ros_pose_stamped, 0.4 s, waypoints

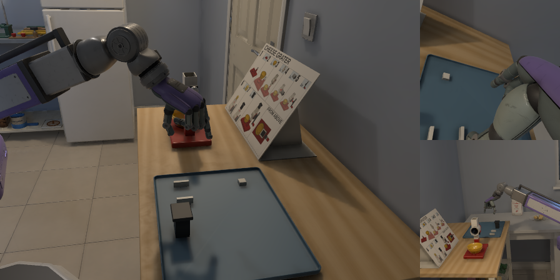R 583 -357 181, 8 3 -100, 76 -65 4, 47, tips 15 2 122, 15 92 122, 6 36 86, -9 31 78, -18 32 70. Base. Camera 324 -971 509, 40 79 -46, 90 -44 3
pose: {position: {x: 0.5825, y: -0.3566, z: 0.1814}, orientation: {x: 0.908, y: 0.417, z: 0.042, w: 0.005}}
gripper: {position: 0.0469}
thumb: {thumb_x: 0.0152, thumb_y: 0.0021, thumb_z: 0.1221}
index: {index_x: 0.0154, index_y: 0.0923, index_z: 0.1217}
middle: {middle_x: 0.0058, middle_y: 0.0358, middle_z: 0.0864}
ring: {ring_x: -0.0086, ring_y: 0.0312, ring_z: 0.0780}
little: {little_x: -0.0185, little_y: 0.0319, little_z: 0.0703}
base: {forward: 0.0000, left: 0.0000, turn_left: 0.000}

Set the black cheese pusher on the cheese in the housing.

pose: {position: {x: 0.5184, y: -0.4681, z: 0.1156}, orientation: {x: 0.785, y: 0.619, z: -0.002, w: -0.001}}
gripper: {position: 0.0467}
thumb: {thumb_x: 0.0152, thumb_y: 0.0026, thumb_z: 0.1222}
index: {index_x: 0.0154, index_y: 0.0924, index_z: 0.1212}
middle: {middle_x: 0.0058, middle_y: 0.0361, middle_z: 0.0857}
ring: {ring_x: -0.0086, ring_y: 0.0311, ring_z: 0.0776}
little: {little_x: -0.0181, little_y: 0.0321, little_z: 0.0708}
base: {forward: 0.0001, left: 0.0002, turn_left: 0.000}
